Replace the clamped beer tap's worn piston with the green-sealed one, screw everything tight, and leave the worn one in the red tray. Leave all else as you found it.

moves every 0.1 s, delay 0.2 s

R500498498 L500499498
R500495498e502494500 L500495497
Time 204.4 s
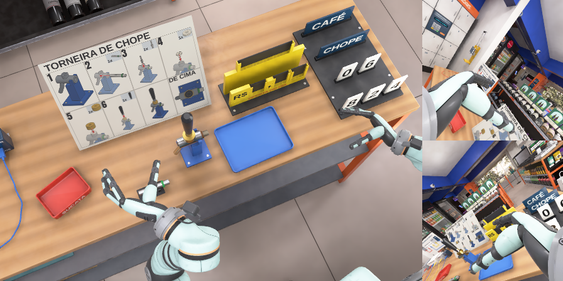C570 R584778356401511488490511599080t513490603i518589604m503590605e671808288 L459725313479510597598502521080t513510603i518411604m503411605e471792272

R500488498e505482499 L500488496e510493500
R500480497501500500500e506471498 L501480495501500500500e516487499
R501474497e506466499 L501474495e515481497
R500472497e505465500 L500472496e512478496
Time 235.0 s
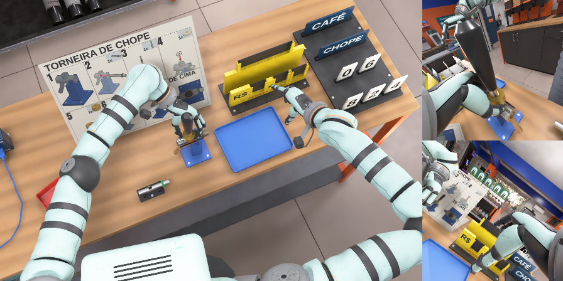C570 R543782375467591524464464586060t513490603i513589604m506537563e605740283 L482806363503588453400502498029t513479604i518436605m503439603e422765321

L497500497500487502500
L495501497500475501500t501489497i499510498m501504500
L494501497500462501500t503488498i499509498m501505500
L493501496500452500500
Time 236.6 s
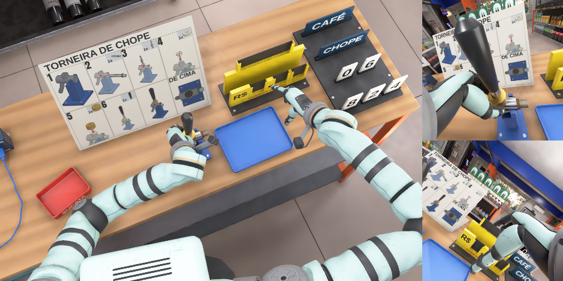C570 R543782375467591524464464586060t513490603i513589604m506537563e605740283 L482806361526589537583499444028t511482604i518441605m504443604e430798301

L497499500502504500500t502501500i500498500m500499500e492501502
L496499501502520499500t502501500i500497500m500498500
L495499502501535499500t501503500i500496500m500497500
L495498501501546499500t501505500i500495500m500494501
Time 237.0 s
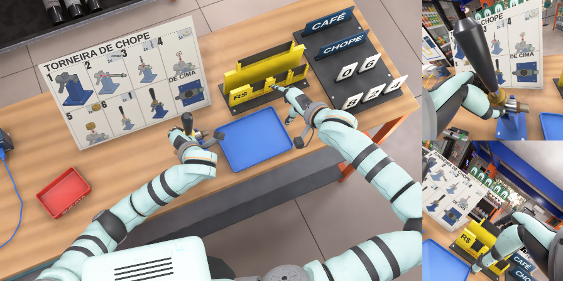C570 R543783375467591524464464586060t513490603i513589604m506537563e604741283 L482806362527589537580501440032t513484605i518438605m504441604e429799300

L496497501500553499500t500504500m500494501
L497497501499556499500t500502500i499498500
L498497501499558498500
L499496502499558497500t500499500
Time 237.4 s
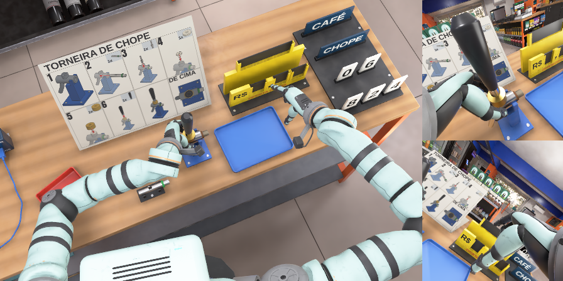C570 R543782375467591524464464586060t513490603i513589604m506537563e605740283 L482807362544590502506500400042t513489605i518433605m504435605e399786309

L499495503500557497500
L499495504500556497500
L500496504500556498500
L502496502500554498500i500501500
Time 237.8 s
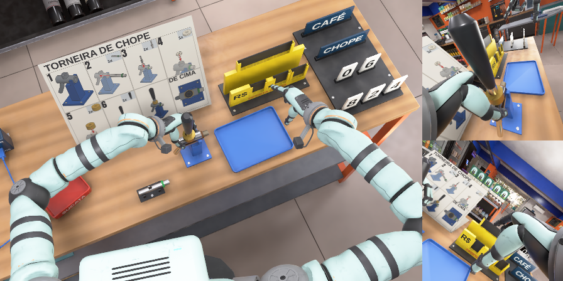C570 R543782375467591524464464586060t513490603i513589604m506537563e605740283 L482807362534589470436498423041t513488605i517433605m504434605e393775314

L503496501499549498500i500501500
L502498498499539499500i500506500m500506501
L501499497500526499500i500511500m500509501
L499500497501510500500t500496500i500502500m500499501
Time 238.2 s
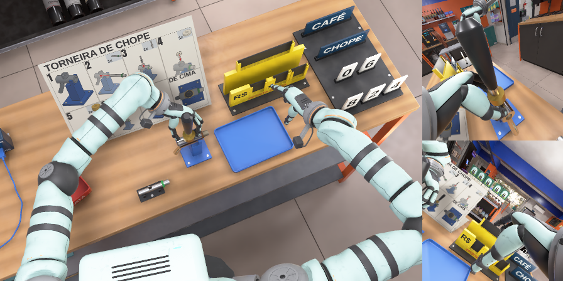C570 R543783375467591524464464586060t513490603i513589604m506537563e605740283 L482805363508588454401501485040t513488605i517434605m504437604e415768321

L496500496501494501500t500490499i500503499m500498500
L494501496500478502500t500486497i500504498m500498499
L493501497500464501500t500488498
L493501498500453500500t501489498i500509499m500506500
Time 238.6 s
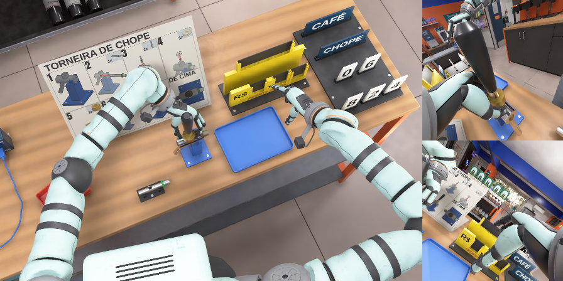C570 R543782375467591524464464586060t513490603i513589604m506537563e605740283 L483805362510589455402500480030t513481604i518438605m503438604e412769320

L494501498500446500500t501492498i499510498m500507499e448511482
L495500496500444500500i499511498e460506484
L496500494500445499500t499492498e478509488
L497500494500445499500m501503499e498517492
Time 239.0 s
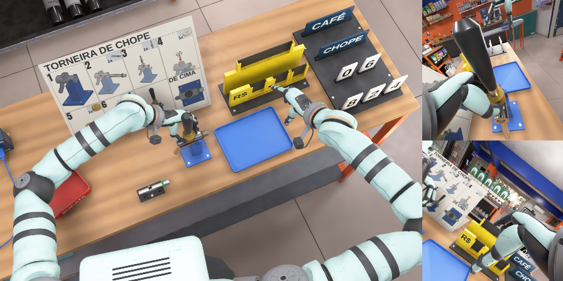C570 R543782375467591524464464586060t513490603i513589604m506537563e605740283 L482806362536589474443499418028t515479604i518437605m503440605e391773314

L497499495501443499500
L498498495502442499500
L499498496502442499500
L501497497503445499500e573542482
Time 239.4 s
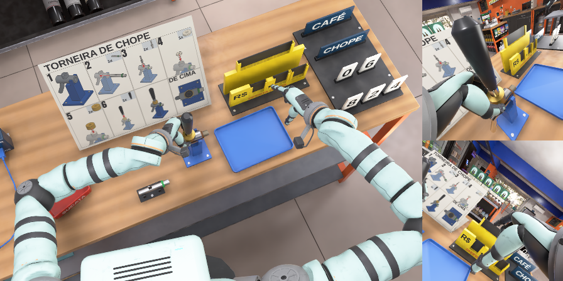C570 R543782375467591524464464586060t513490603i513589604m506537563e605740283 L482806361544589510523499403027t514480604i518439605m504442604e398782312

L501497497502449500500t501488498i499507499e585545467
L501498497501458501500t502493499i500502499m500500501
L501499498502471501500t502499500i500499500m500499500
Lt502500500i500498500m500499500e528507484
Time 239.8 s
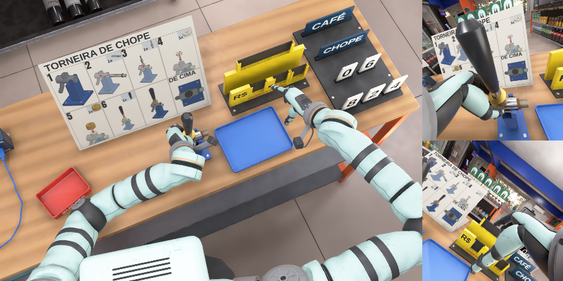C570 R543782375467591524464464586060t513490603i513589604m506537563e604740283 L482805361526589537582499443028t510482604i518441605m504442604e429798301

L497499500502502500500t502501500i500498500m500498499e495501501
L495499501502518499500t502502500i500497500m500498500e464496515
L495498501501534499500t501502500i500497500m500497500e440487524
L496498501500545500500t501502500m500497500e425474528
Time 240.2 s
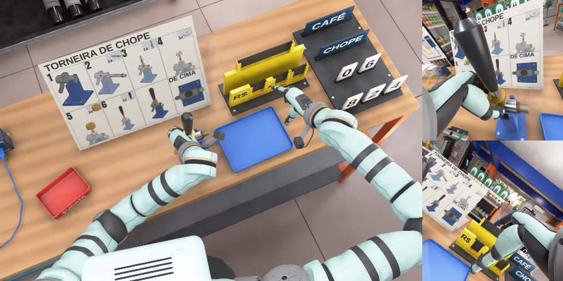C570 R543782375467591524464464586060t513490603i513589604m506537563e604740283 L482806362527589538581501442033t512485604i518438605m504440604e429799300

L496498501500552499500
L497498501499557499500
L498497501499558499500i500499500m500498501
L498497502499558498500t500501500m500497501
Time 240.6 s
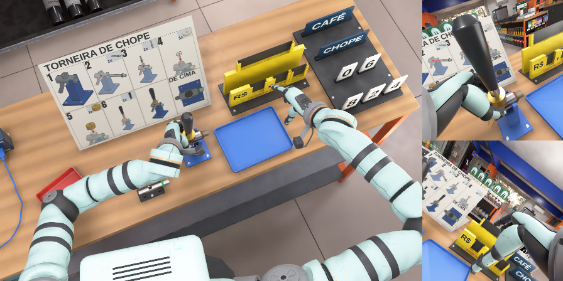C570 R543782375467591524464464586060t513490603i513589604m506537563e605740283 L482807362544590509519500402037t513486604i518436605m504437604e399787309

L499496503499557498500i500499500
L499495504500556497500e507482512
L500495504500556497500e530490515
L502496502499554498500e548488518
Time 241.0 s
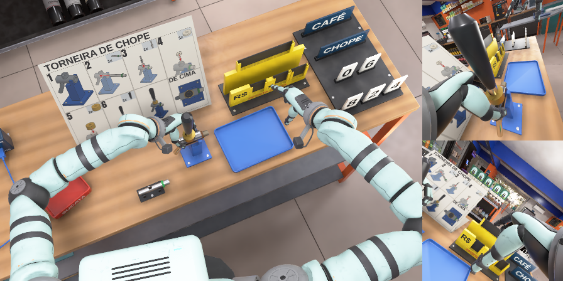C570 R543782375467591524464464586060t513490603i513589604m506537563e605740283 L482806362534589471438499422040t513487604i518434605m504434605e392776313

L503496500499550498500
L502497499500540498500t500494500i500500501m500505500
L501499498501528499500t500489500m500510501
L500499497501516501500t500497500i500502500m500499501
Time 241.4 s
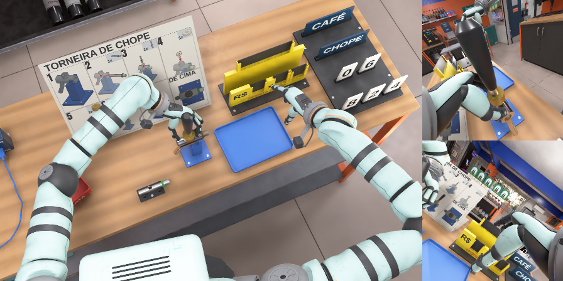C570 R543783375467591524464464586060t513490603i513589604m506537563e605740283 L482805363509588454401501483039t513487604i518434605m504436604e415768320

L498499497500506501500t500495499i500506499m500499500
Lt501491498i500509499m500499500
L497500497500500501500i500507499m500501500
Lt501490498i500509499m500505500
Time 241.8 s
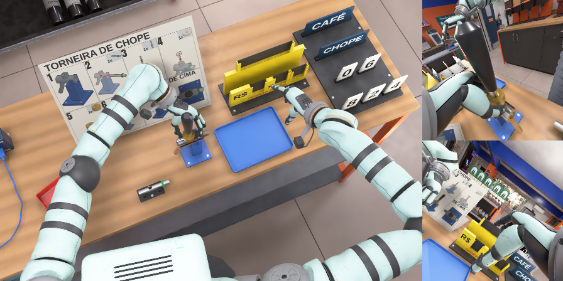C570 R543782375467591524464464586060t513490603i513589604m506537563e605740283 L482805363502588453400502498030t513480604i518437605m503437604e422765321

Li500510498m500506499
L498500497500496501500t501490498
L497500497500489501500
L496500498500477501500
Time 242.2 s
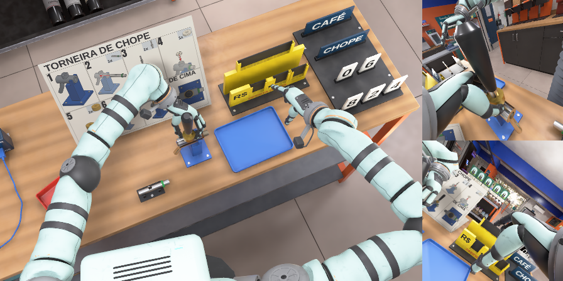C570 R543783375467591524464464586060t513490603i513589604m506537563e605740283 L482805363503588453400501496029t512480604i518438605m503439604e421765321

L494501498500464501500
L494500497500454500500
L494500496500447500500
L494501495500444500500
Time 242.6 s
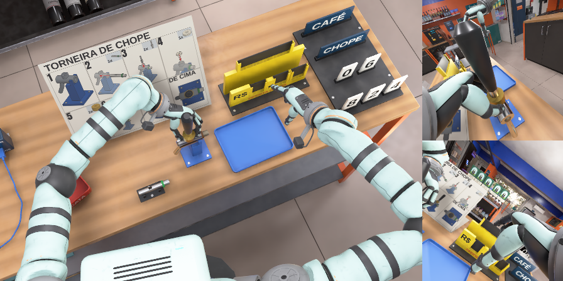C570 R543782375467591524464464586060t513490603i513589604m506537563e605740283 L482805362523589460414499450028t513479604i519438605m503439605e401773317

L496501494501445499500e476507488
L498500494501445498500e497518491
L499499495501444498500e517523495
L499498496501443499500
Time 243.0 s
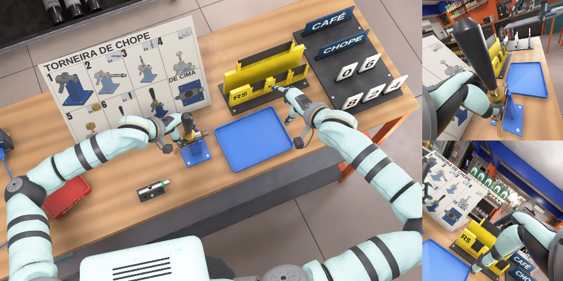C570 R543782375467591524464464586060t513490603i513589604m506537563e605740283 L482806362544589490479499402027t514479604i519437605m503441604e390776312

L500498496502442500500i498510498m501501500
L501497497502444500500e573542484
L501497498502449500500t500487497i499508499m500499501e584546469
L500498498502457500500t501492498i500503499
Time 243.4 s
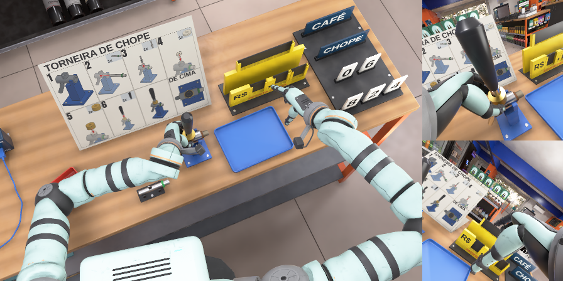C570 R543782375467591524464464586060t513490603i513589604m506537563e605740283 L482805361538589526559499419028t512482604i518440605m504442604e412791309

L499498498502469501500t502498500i501499500m500501500
L498499499502485501500t502499500i501498500m500500499e532506482
L497499500501502500500t502500500i500497500m500499499e498501499
L496499500501518500500t502500500i500496500m500498499e467496515
